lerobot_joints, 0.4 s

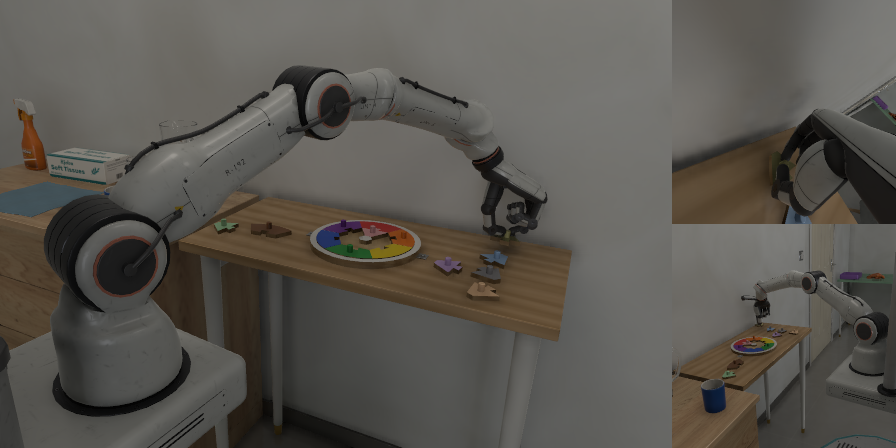R joints 16 58 48 -42 53 34, 859 -294 30, -1 0 -100, 64 -76 0, 0, tips 25 51 154, 26 79 157, 9 62 95, -14 58 84, -30 58 76. Torso joints 421. Base. Camera -297 -545 469, 80 49 -35, 53 -85 2
{"j1.pos": 16.4, "j2.pos": 57.8, "j3.pos": 47.9, "j4.pos": -41.8, "j5.pos": 53.4, "j6.pos": 33.7, "grip.pos": 0, "thumb_x.pos": 24.5, "thumb_y.pos": 50.9, "thumb_z.pos": 154.2, "index_x.pos": 26.3, "index_y.pos": 79.3, "index_z.pos": 156.7, "middle_x.pos": 9.3, "middle_y.pos": 61.5, "middle_z.pos": 94.5, "ring_x.pos": -13.6, "ring_y.pos": 57.6, "ring_z.pos": 83.8, "little_x.pos": -30.2, "little_y.pos": 57.6, "little_z.pos": 76.2, "t1.pos": 421.1, "forward.pos": 0.0, "left.pos": 0.0, "turn_left.pos": 0.0}

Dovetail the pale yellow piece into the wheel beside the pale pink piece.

{"j1.pos": 15.8, "j2.pos": 43.7, "j3.pos": 69.1, "j4.pos": -33.5, "j5.pos": 40.0, "j6.pos": 26.3, "grip.pos": 0, "thumb_x.pos": 25.5, "thumb_y.pos": 58.1, "thumb_z.pos": 151.9, "index_x.pos": 27.4, "index_y.pos": 72.4, "index_z.pos": 153.3, "middle_x.pos": 9.3, "middle_y.pos": 62.4, "middle_z.pos": 89.5, "ring_x.pos": -14.2, "ring_y.pos": 59.7, "ring_z.pos": 80.4, "little_x.pos": -30.5, "little_y.pos": 59.1, "little_z.pos": 71.9, "t1.pos": 421.1, "forward.pos": 0.0, "left.pos": 0.0, "turn_left.pos": 0.0}
